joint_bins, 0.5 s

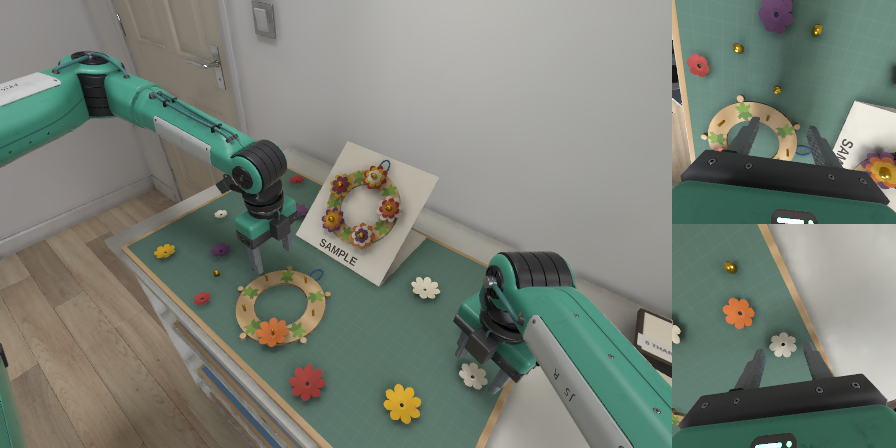R joints 85 48 -96 95 -95 80 -121, 616 -284 50, 0 0 -100, -21 -98 0, 56. L joints 90 36 -101 111 85 -79 -9, 521 124 67, 0 0 -100, 99 11 0, 70. Torso joints 613. Base. Camera 266 -315 574, 53 54 -65, 72 -70 1

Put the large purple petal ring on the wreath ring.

129 128 128 128 129 129 128 129 131 149 126 85 140 129 65 163 125 128 128 128
